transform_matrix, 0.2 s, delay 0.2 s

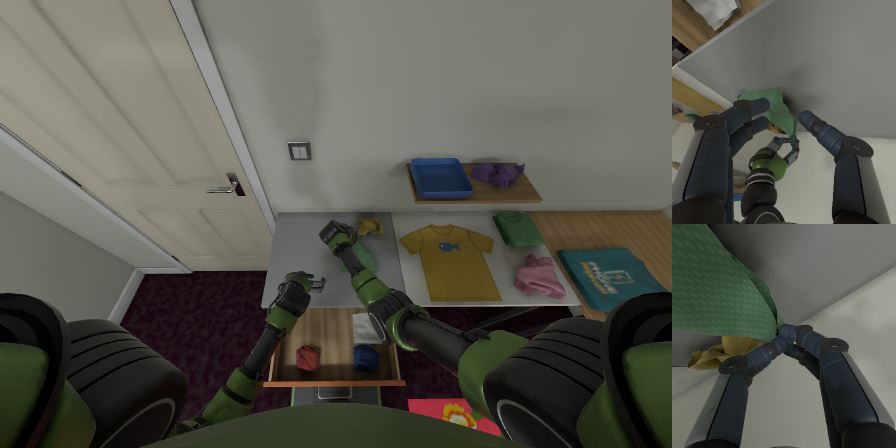R 661 -36 899, 67 7 -74, 29 89 35, 0, tips 0 -1 143, 12 3 146, -12 4 146. L 420 76 937, 42 -45 -79, 53 83 -19, 32, tips 0 25 146, 12 -24 147, -12 -24 147. Base. Head 0 55. Camera 105 1 1758, 57 0 -82, 0 -100 0
right matrix: -0.684 0.292 0.669 0.661 0.449 0.891 0.070 -0.036 -0.575 0.348 -0.740 0.899; gripper: 0.000; thumb: 0.000 -0.001 0.143; index: 0.012 0.003 0.146; middle: -0.012 0.004 0.146
left matrix: -0.736 0.531 0.419 0.420 0.338 0.826 -0.451 0.076 -0.586 -0.191 -0.788 0.937; gripper: 0.032; thumb: 0.000 0.025 0.146; index: 0.012 -0.024 0.147; middle: -0.012 -0.024 0.147
base: 0.000 0.000 0.000
head: -0.001 0.959

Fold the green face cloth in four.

right matrix: -0.715 0.230 0.661 0.662 0.424 0.894 0.148 -0.039 -0.556 0.386 -0.736 0.900; thumb: 0.000 0.025 0.125; index: 0.012 -0.019 0.133; middle: -0.012 -0.018 0.133
left matrix: -0.845 0.324 0.426 0.425 0.141 0.902 -0.407 0.070 -0.517 -0.284 -0.808 0.931; gripper: 0.023; thumb: 0.000 0.023 0.145; index: 0.012 -0.021 0.147; middle: -0.012 -0.023 0.146
